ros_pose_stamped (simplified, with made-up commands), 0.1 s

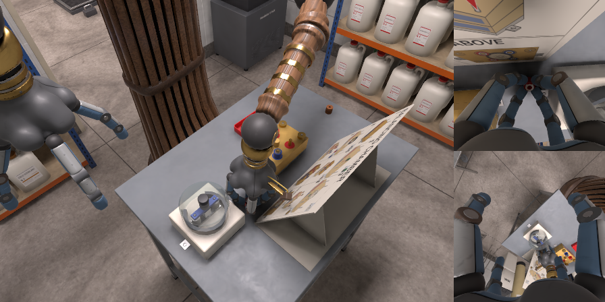R 412 -628 372, 0 0 -100, 10 99 0, 195, tips 0 -110 179, 109 0 179, 0 109 179, -109 0 179. L 596 -322 24, -2 -8 -100, 62 -79 5, 18, tips 0 19 178, 19 0 178, 0 -19 179, -19 0 178. Base. Camera 868 -687 816, -43 46 -78, 76 65 -5
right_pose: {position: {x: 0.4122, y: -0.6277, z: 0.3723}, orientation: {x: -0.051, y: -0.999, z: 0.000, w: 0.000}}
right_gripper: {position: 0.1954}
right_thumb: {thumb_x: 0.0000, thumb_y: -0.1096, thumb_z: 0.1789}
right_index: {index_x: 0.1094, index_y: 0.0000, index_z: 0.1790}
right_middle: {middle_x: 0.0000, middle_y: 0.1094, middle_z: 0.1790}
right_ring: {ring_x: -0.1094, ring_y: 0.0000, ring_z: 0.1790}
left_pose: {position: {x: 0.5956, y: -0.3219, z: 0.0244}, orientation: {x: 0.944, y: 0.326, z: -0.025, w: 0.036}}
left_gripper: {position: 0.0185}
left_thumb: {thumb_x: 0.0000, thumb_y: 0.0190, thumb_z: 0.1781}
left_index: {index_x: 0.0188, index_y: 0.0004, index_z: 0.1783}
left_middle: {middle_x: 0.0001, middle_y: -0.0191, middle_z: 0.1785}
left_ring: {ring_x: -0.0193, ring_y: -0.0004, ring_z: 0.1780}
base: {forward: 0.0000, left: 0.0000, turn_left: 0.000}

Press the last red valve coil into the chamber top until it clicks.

right_pose: {position: {x: 0.4123, y: -0.6275, z: 0.3724}, orientation: {x: -0.051, y: -0.999, z: 0.000, w: 0.000}}
left_pose: {position: {x: 0.5959, y: -0.3224, z: 0.0272}, orientation: {x: 0.944, y: 0.326, z: -0.025, w: 0.036}}
left_gripper: {position: 0.0037}
left_thumb: {thumb_x: 0.0000, thumb_y: 0.0000, thumb_z: 0.1671}
left_index: {index_x: -0.0083, index_y: 0.0004, index_z: 0.1603}
left_middle: {middle_x: 0.0001, middle_y: 0.0094, middle_z: 0.1597}
left_ring: {ring_x: 0.0077, ring_y: -0.0003, ring_z: 0.1602}
